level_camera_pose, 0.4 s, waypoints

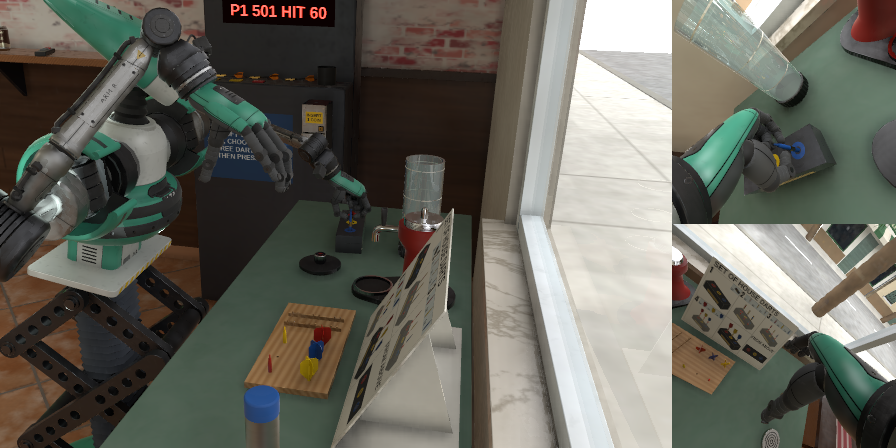R -125 262 858, 0 100 0, 99 0 -16, 96, tips 15 -12 123, 21 106 124, 4 106 125, -13 107 122, -28 104 102. L 53 590 1562, -1 100 10, -100 -1 -1, 6, tips 17 -32 107, 18 -62 108, 7 -44 72, -10 -40 65, -21 -39 59. Base. Camera 669, 1 36 93, 100 -2 0
R469566464500600500599500484096t500500500i500500500m500500500r500500500l500500500 L513647641499600510400499499006t500500500i500500500m500500500r500500500l500500500 B500500500

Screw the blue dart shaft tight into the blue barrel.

R469566465500600500599500484096 L513647640491599506440499420005i500501500m500500502
